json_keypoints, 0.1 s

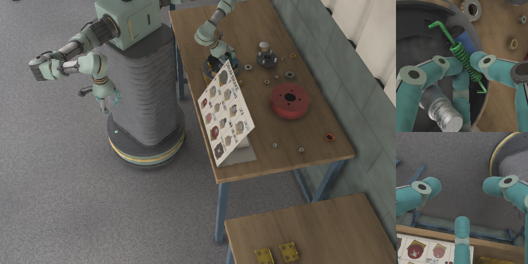R 379 -451 271, 0 0 -100, -64 77 0, 50, tips 0 -33 147, 29 16 147, -28 17 147. L 476 270 109, 36 50 -79, 46 64 62, 6, tips 0 18 147, 6 -5 146, -5 -5 146. Base. Camera 1405 -999 1518, -41 45 -80, 74 67 0
{"right": {"points": [379.3, -450.9, 391.2, 401.9, -477.9, 271.2, 356.9, -424.4, 271.1], "thumb": [0.0, -32.8, 146.7], "index": [28.6, 16.4, 146.8], "middle": [-28.5, 16.8, 146.9]}, "left": {"points": [433.5, 209.2, 203.8, 482.2, 277.9, 117.4, 470.3, 261.2, 101.3], "thumb": [0.0, 18.2, 147.3], "index": [6.1, -4.8, 146.1], "middle": [-5.4, -4.6, 146.5]}, "base": [0.0, 0.0, 0.000]}

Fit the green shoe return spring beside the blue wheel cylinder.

{"right": {"points": [379.4, -450.7, 391.3, 402.0, -477.8, 271.3, 356.9, -424.1, 271.2], "thumb": [0.0, -32.6, 146.7], "index": [28.3, 16.8, 146.9], "middle": [-28.0, 16.8, 146.9]}, "left": {"points": [438.3, 215.7, 196.8, 485.0, 283.1, 108.5, 475.9, 270.2, 96.2], "thumb": [0.0, 7.5, 142.8], "index": [-4.1, 1.9, 139.5], "middle": [4.8, 3.1, 139.3]}, "base": [-0.1, 0.1, 0.000]}
